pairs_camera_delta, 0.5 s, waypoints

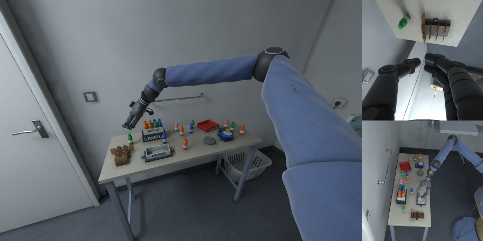R -317 18 720, -65 63 43, 16 66 -74, 7, tips 0 -16 177, 15 14 178, -15 14 178. Base. Head -19 26. Camera 598, 0 -90 -44

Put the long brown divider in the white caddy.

position x=-31 y=+28 z=+27 rotation rx=-34.6 ry=+38.0 rz=+18.3 thumb thumb_x=+0 thumb_y=+0 thumb_z=+0 index index_x=+0 index_y=+0 index_z=+0 middle middle_x=+0 middle_y=+0 middle_z=+0 | base forward=+0 left=+0 turn_left=+0.0
